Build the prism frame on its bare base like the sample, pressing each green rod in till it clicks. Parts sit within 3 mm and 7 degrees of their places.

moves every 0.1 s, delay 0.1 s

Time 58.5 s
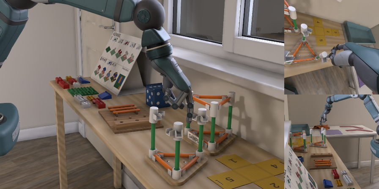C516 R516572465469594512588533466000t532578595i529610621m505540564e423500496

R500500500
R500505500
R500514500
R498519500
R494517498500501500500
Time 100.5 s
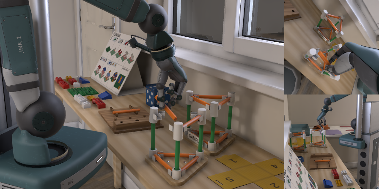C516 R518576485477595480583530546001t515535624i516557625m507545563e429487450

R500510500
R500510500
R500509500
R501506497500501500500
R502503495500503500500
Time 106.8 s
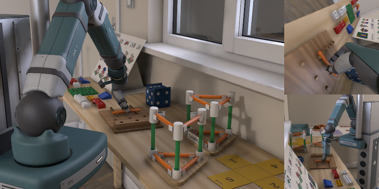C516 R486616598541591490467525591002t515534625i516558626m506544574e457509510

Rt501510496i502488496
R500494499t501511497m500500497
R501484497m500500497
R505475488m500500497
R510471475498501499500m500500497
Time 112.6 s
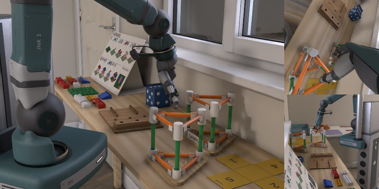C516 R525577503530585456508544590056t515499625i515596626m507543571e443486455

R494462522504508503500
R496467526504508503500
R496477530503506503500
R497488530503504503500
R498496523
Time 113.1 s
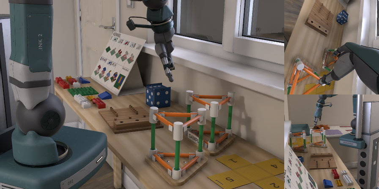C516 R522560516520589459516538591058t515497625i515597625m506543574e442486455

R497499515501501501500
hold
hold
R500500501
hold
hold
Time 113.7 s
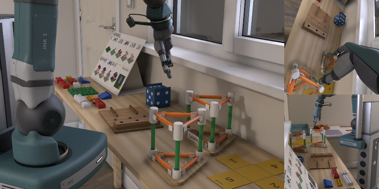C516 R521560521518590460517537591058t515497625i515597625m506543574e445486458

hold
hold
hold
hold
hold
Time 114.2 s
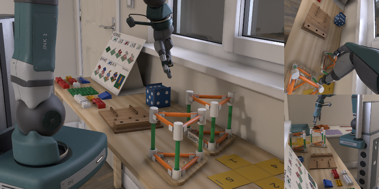C516 R521560522519590460517537591058t515497625i515597625m506543574e445486458

hold
hold
hold
hold
hold
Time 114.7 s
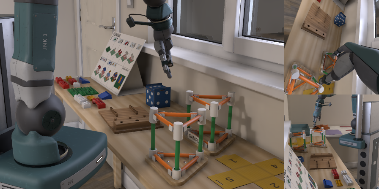C516 R521560522519590460517537591058t515497625i515597625m506543574e445486458

done
